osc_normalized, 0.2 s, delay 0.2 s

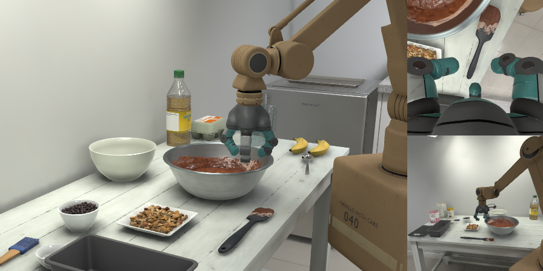R 534 31 168, -1 0 -100, -52 85 0, 53, tips 0 -37 112, 32 18 112, -32 18 112. Camera 1008 1111 509, -31 -92 -25, -95 32 2

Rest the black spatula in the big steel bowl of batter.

[0.065, 0.141, -0.216, -0.007, 0.002, 0.123, 0.31, 0.000, 0.000, 0.000, 0.000, 0.000, 0.000, 0.000, 0.000, 0.000]
